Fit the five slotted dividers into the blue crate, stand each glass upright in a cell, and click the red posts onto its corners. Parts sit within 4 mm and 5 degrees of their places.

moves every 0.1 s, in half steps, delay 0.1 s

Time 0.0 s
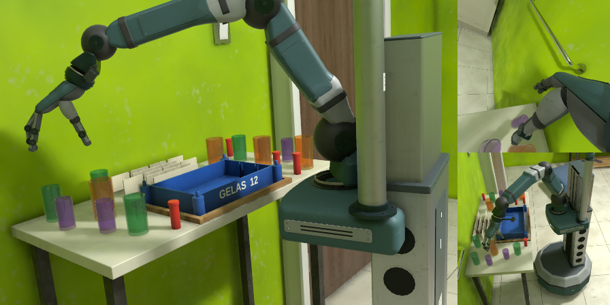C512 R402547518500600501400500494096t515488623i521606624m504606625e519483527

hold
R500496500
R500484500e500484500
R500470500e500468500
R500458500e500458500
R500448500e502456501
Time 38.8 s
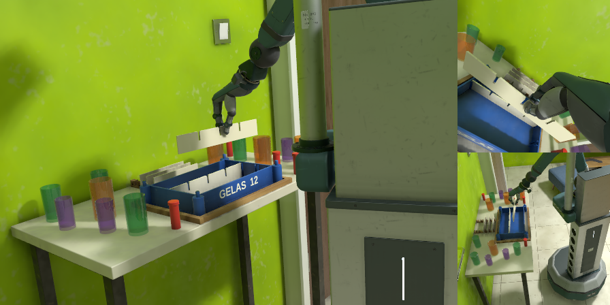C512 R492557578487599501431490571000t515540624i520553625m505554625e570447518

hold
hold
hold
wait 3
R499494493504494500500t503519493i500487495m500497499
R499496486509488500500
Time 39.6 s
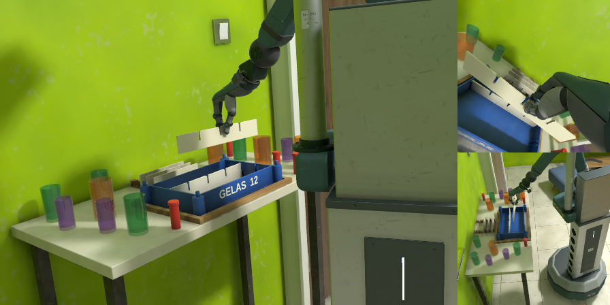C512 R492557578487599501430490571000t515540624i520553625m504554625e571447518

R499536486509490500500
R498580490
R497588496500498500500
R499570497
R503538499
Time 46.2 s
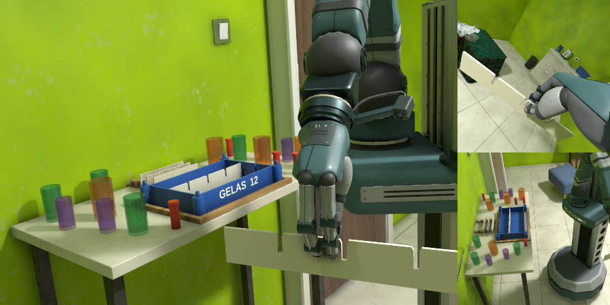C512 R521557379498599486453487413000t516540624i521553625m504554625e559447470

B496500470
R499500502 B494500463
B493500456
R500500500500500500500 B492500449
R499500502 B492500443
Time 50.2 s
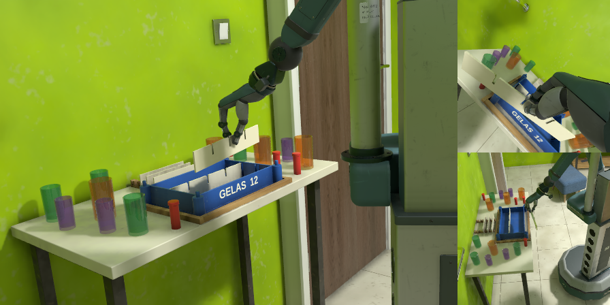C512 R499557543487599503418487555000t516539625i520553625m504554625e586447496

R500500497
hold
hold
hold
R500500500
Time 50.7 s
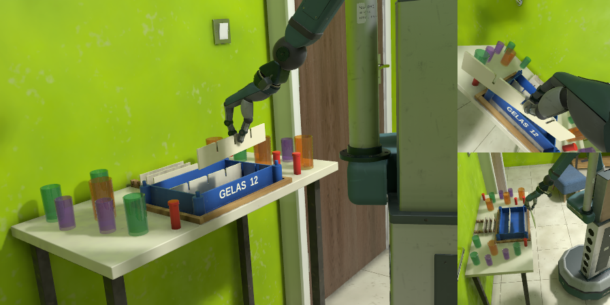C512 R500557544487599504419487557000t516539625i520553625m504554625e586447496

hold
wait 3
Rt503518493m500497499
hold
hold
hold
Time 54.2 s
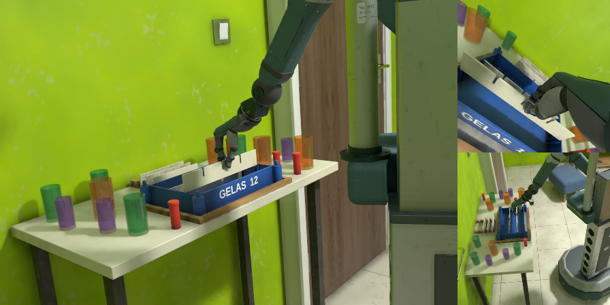C512 R491580575487599505428487568000t515539624i520553625m504554625e564463519

R500506500
R501506498
R504504498
R501502498
R499504502
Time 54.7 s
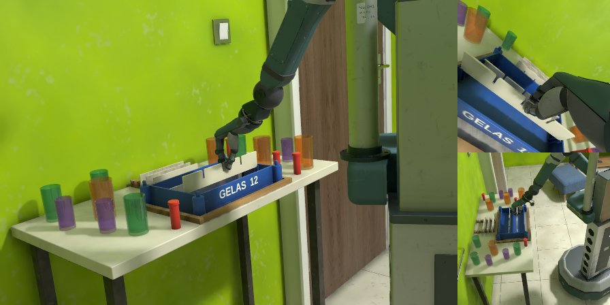C512 R492581575487599506428486568000t515540624i520553625m504554625e564464520

hold
R503504500
R501506498
R500508500
hold
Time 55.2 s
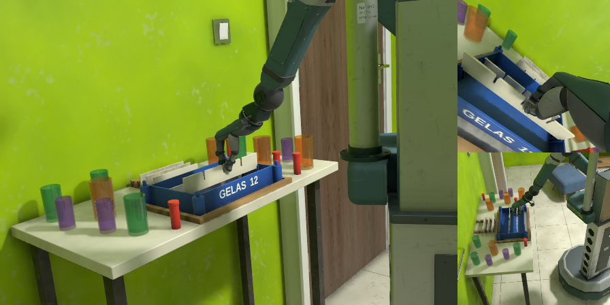C512 R492582575487599506428486568000t515540624i520553625m504554625e563465520

hold
hold
R500512500
R500524500
R500528500
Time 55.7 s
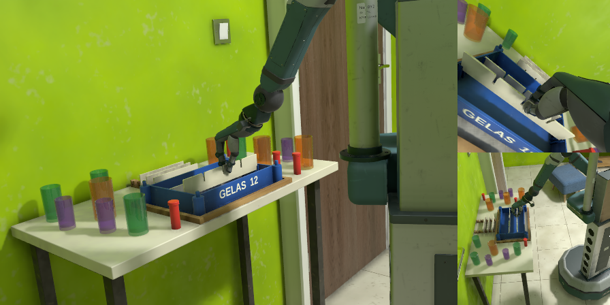C512 R492585575487599506428487568000t515539624i520553625m504554625e562466521

R500524500t502517494
R501520498
R500516500
R500514500
R500510500
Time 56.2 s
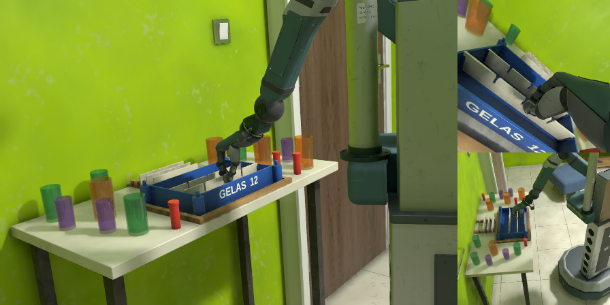C512 R491591575487599506428487568000t515539625i520553625m504554625e559470524

R501504498
R501502498
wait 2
Rt501509497i500494498m500498499
Rt500499500i500499500m500499500
Rt500498500i500502500m500502500
Rt500496500i500504500m500504500
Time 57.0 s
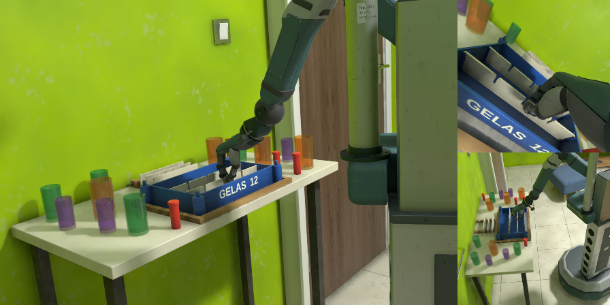C512 R491591575487599506428486568001t515538625i520554626m504555625e559470524

Rt500494500i500507500m500507500
Ri500507500m500506500
Rt500497500i501504500m500503500
hold
R500486500
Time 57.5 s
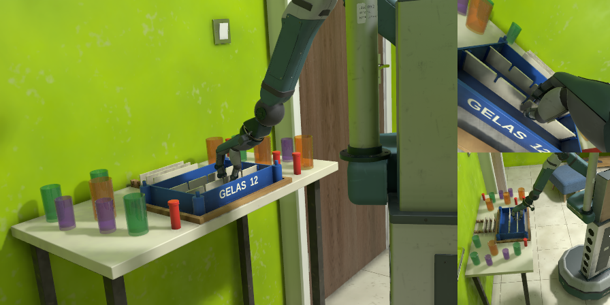C512 R491592575487599506428487568014t515532625i521561625m504561625e559470524

R500462500
R502438501
R502420501500500500500
R500416500
R501424498
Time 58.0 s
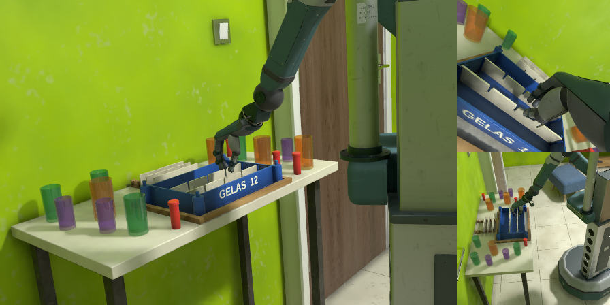C512 R491577575486599506428486568013t515532625i521561625m504561625e566461517

R501446498
R500476500
hold
hold
hold
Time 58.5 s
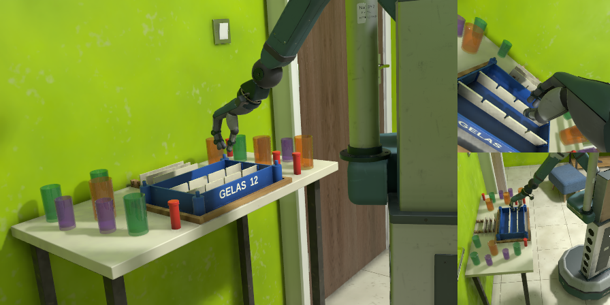C512 R491568575487599506428486568013t515532625i521561625m504561625e570458515

hold
B500500498
B500500492
B500500482
B500500471
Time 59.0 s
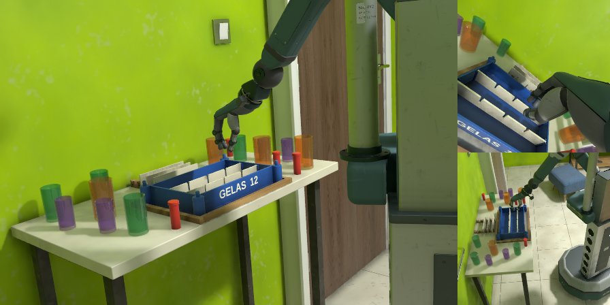C512 R494568577487599506430486570013t515532625i521561625m504561625e571458515

R502498501 B500500462
B500500454
R502500501 B500500446
B500500439
R502500501 B500500433
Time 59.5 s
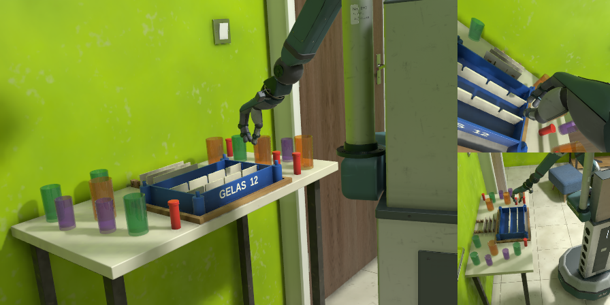C512 R512568593488599508442486580013t515532625i521561625m504561625e577458519

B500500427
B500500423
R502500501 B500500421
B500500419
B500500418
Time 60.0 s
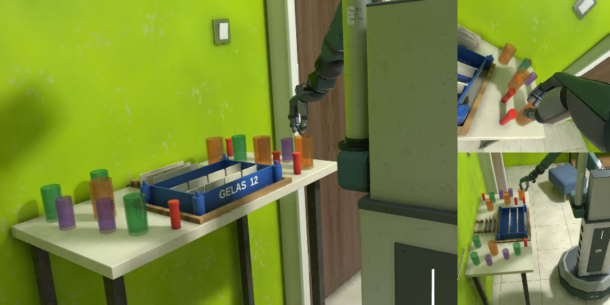C512 R555568615491599511469486594013t515532625i521561625m504561625e595458524

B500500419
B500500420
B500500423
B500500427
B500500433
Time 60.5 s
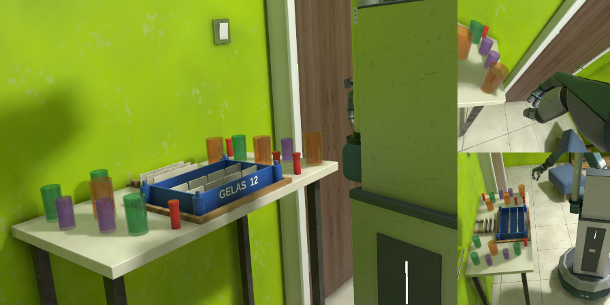C512 R599568622495599513498486599013t515532625i521561625m504561625e611458524

B500500439
B500500446
B500500453
R499500498 B500500462
B500500471
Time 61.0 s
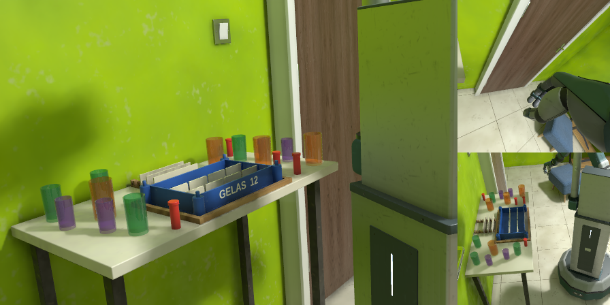C512 R629568619497599514517486598013t515532625i521561625m504561625e621458521

R498498501 B500500480
B500500490
R498500501 B498500498
B492500504
B483500508
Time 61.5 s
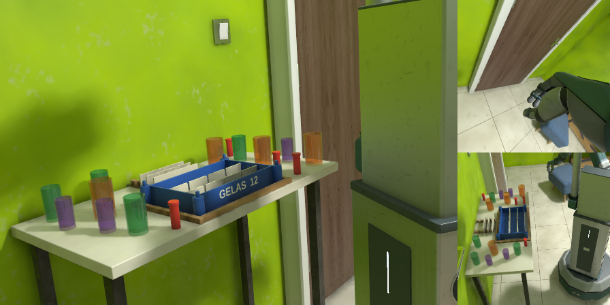C512 R632568618498599514520487597013t515532625i521561625m504561625e622458520

B474500512
B466500515
B458499518
B451499521
B445499522
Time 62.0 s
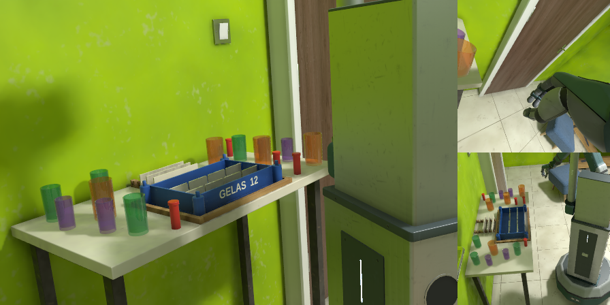C512 R609568615497599514515487598013t515532625i521561625m504561625e606458517

B440499524
B437498526
B433498528
B430498528
B429498528
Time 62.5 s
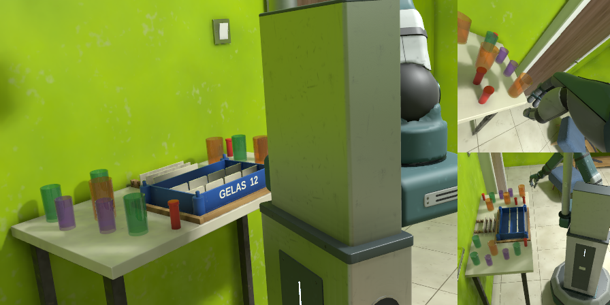C512 R557568603496599514505486599013t515532625i521561625m504561625e563458504

B429498529
B430498528
B432498527
B435498526
R500500500 B439499524
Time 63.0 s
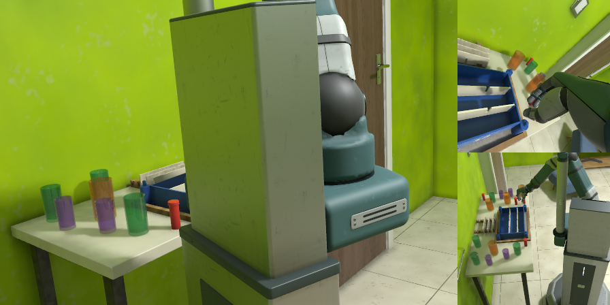C512 R508568585494599513494486599013t515532625i521561625m504561625e524458488

B444499522
B450499521
B456499519
R502500500 B463499515
B471499511
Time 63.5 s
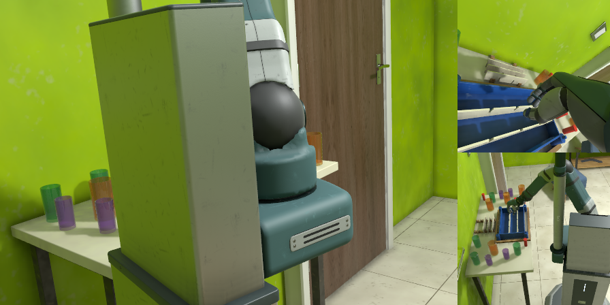C512 R475568570493599513487486598013t515532625i521561625m504561625e498458475

B480500507
B489500503
hold
hold
hold
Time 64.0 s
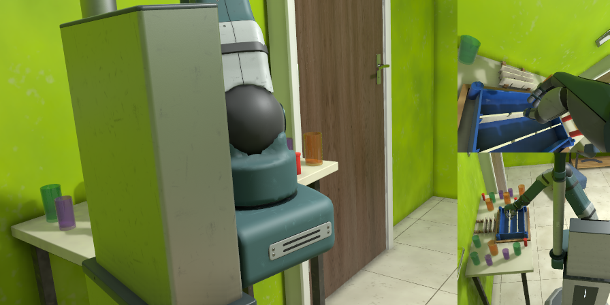C512 R468568567493599513486486598013t515532625i521561625m504561625e492458471

hold
B500500500
hold
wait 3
R493486512500494496500t500501500i500499500m500499500
R485472527502488492500
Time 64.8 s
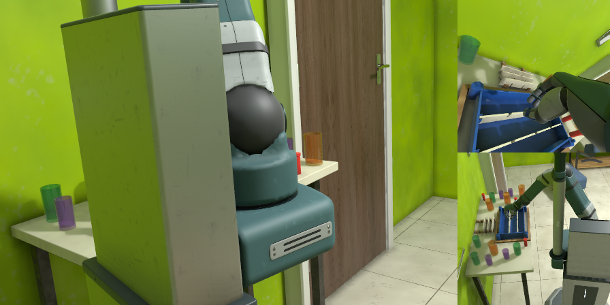C512 R468568567493599513485487598013t515532625i521561625m504561625e492458471

R474478544503482486500
R465492556503474482500
R460500564503472478500
R462500564505472478500
R462500564507472480500
